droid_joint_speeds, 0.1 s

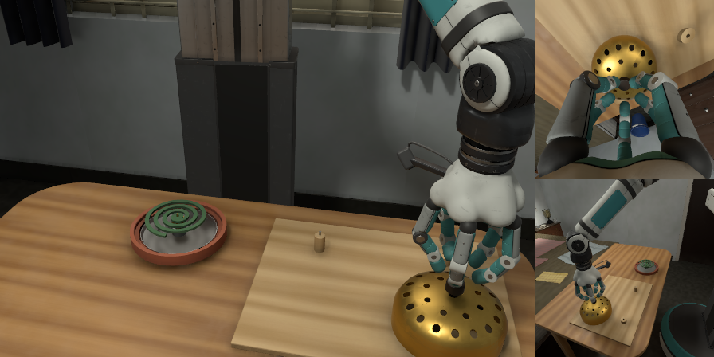R joints -36 81 47 0 52 -52, 627 410 123, 0 0 -100, 4 100 0, 34, tips 0 -25 147, 24 -8 147, 15 20 147, -15 20 147, -23 -8 147. Torso joints 870. Camera 1182 229 570, -85 -10 -51, -12 99 -1

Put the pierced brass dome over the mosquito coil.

[0.00, 0.05, -0.03, 0.00, -0.02, -0.01, 0.78, 0.000, 0.000, 0.000, 0.000, 0.000, 0.000, 0.000, 0.000, 0.000, 0.000, 0.000, 0.000, 0.000, 0.000, 0.000, -0.001]
